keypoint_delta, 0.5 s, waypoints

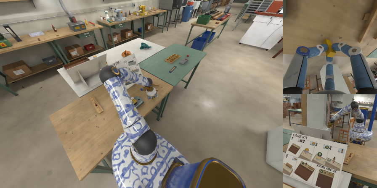R 114 719 582, 26 94 23, 71 -35 61, 12, tips 0 -14 145, 13 6 145, -13 6 145. Base. Camera 760, 0 76 65, 100 0 0

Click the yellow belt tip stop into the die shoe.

R497471495482503499480503514t500522487i470484476m530485477 B500500500
